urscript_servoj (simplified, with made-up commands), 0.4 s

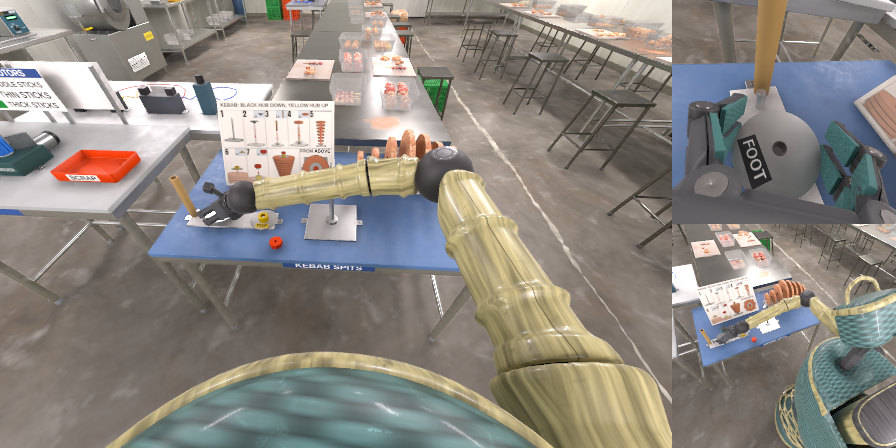R joints 89 -2 76 90 44 35 58, 688 464 746, 37 72 -59, 89 -46 0, 89. Torso joints 468. Base. Head 6 47. Camera 130 9 1317, 68 7 -73, 11 -99 0
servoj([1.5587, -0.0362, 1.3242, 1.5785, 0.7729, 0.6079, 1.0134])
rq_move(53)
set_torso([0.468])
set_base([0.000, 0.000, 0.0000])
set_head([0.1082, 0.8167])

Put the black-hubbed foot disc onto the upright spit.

servoj([1.5515, 0.0405, 1.4005, 1.7200, 0.6124, 0.7954, 1.1859])
rq_move(75)
set_base([0.000, 0.000, -0.0003])
